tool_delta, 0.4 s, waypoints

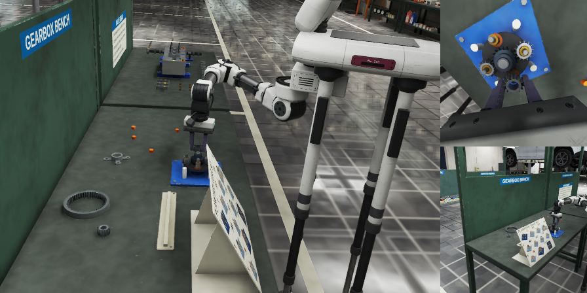R -35 691 1525, 0 100 0, -99 0 15, 37. Base. Camera 786, 3 41 91, 100 -7 0

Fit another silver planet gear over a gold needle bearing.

R500501504499500502494 B500500500
